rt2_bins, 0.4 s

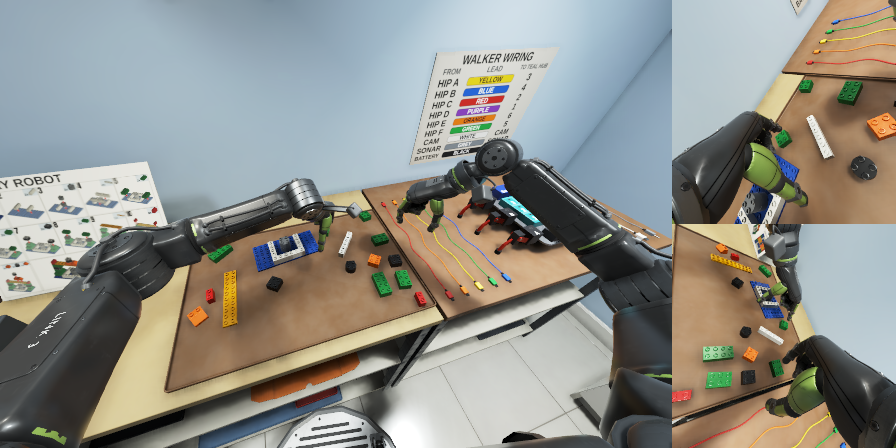R 499 -263 156, -1 0 -100, 53 85 0, 41, tips 15 8 125, 16 84 126, 6 44 73, -10 40 65, -21 39 58. L 563 -38 84, 0 0 -100, -94 33 0, 71, tips 15 13 123, 15 -103 125, 6 -44 74, -10 -40 66, -21 -39 59. Base. Camera 106 -12 548, 72 -8 -69, -12 -99 0

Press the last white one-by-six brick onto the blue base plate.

0 113 93 133 129 127 98 121 128 120 128 128 136 128 128 128 130 128 128 129 128 128 129 134 87 107 129 128 109 68 128 128 128 128 128 128 128 128 128 128 128 128 128 128 128 128 128 128
